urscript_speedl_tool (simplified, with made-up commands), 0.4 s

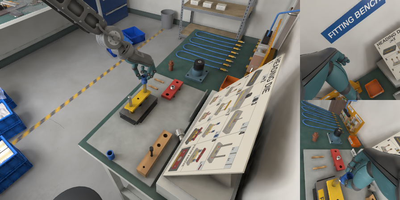R -41 479 576, 0 100 0, 98 0 19, 17, tips 15 31 125, 24 63 125, 6 64 126, -10 43 55. L 320 161 683, 0 100 0, -83 0 56, 96, tips 15 12 123, 21 -106 124, 4 -106 125, -13 -107 122. Camera 658, -2 74 67, 100 3 0

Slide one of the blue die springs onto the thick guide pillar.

right: speedl(in_tool([0.019, 0.003, 0.012, -0.02, -0.01, 0.00]), a=5)
right: rq_move(248)
right: set_thumb([0.000, 0.000, 0.000])
right: set_index([0.000, 0.000, 0.000])
right: set_middle([0.000, 0.000, 0.000])
right: set_ring([0.000, 0.000, 0.000])
left: speedl(in_tool([0.000, 0.000, 0.000, 0.00, 0.00, 0.00]), a=5)
left: rq_move(0)
left: set_thumb([0.000, 0.000, 0.000])
left: set_index([0.000, 0.000, 0.000])
left: set_middle([0.000, 0.000, 0.000])
left: set_ring([0.000, 0.000, 0.000])
